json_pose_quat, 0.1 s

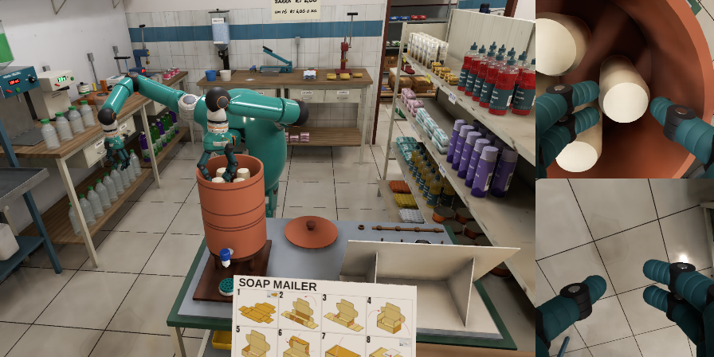R 308 -474 980, 0 0 -100, 2 100 0, 28, tips 0 -23 145, 12 22 146, -12 22 147. L 572 204 1166, 11 -6 -99, 79 -61 12, 39, tips 0 28 146, 12 -27 146, -12 -27 146. Base. Camera 1400 719 1666, -81 -34 -47, -37 93 -4
{"right": {"position": [0.308, -0.474, 0.980], "rotation": [0.002, -0.009, -1.000, 0.002], "gripper": 0.028, "thumb": [0.000, -0.023, 0.145], "index": [0.012, 0.022, 0.146], "middle": [-0.012, 0.022, 0.147]}, "left": {"position": [0.572, 0.204, 1.166], "rotation": [0.052, 0.895, 0.441, 0.033], "gripper": 0.039, "thumb": [0.000, 0.028, 0.146], "index": [0.012, -0.027, 0.146], "middle": [-0.012, -0.027, 0.146]}, "base": [0.000, 0.000, 0.000]}

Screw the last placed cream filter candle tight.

{"right": {"position": [0.307, -0.474, 0.980]}, "left": {"position": [0.573, 0.204, 1.162], "rotation": [0.057, 0.780, 0.623, 0.021]}}
